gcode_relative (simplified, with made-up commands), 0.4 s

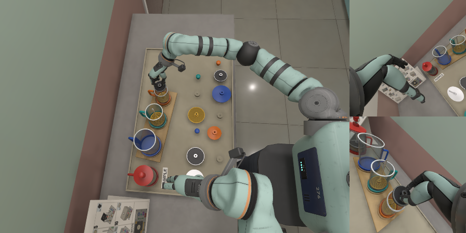R 610 -370 1057, -7 21 -97, 94 34 0, 4, tips 13 28 104, 13 52 106, 6 37 55. L 466 33 1311, 0 0 -100, -100 0 0, 81, tips 13 10 103, 18 -89 104, 3 -90 105. Base. Camera 462 37 1854, 8 -31 -95, -100 -7 -7

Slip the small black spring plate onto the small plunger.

T1 G91 G1 X0.9 Y-0.2 Z-16.6 A0.0 B0.0 C0.0 S0.0
